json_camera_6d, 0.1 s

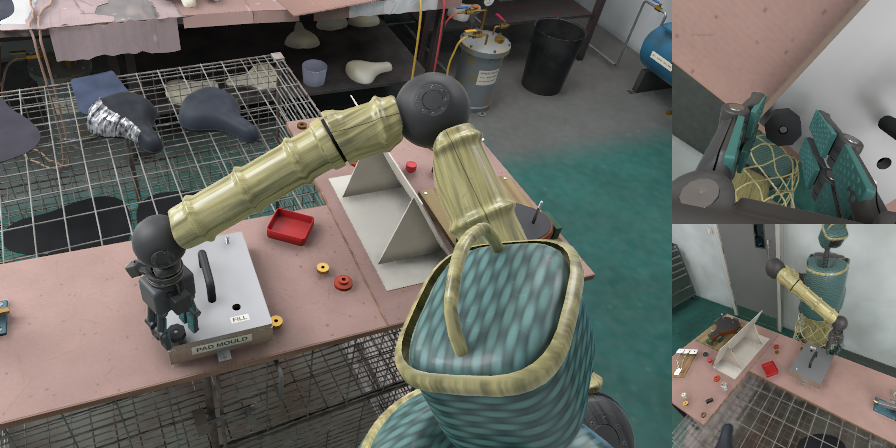R -303 194 1140, -8 72 69, 70 -45 55, 46. Base. Camera 1906, 7 -72 -69
{"arm": {"position": [-0.303, 0.194, 1.140], "rotation": [-0.706, -0.527, 0.472, 0.704, -0.450, 0.550], "gripper": 0.046}, "base": [0.000, 0.000, 0.000]}

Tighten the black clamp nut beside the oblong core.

{"arm": {"position": [-0.304, 0.195, 1.140], "rotation": [-0.705, -0.528, 0.473, 0.705, -0.450, 0.549], "gripper": 0.022}, "base": [0.000, 0.000, 0.000]}
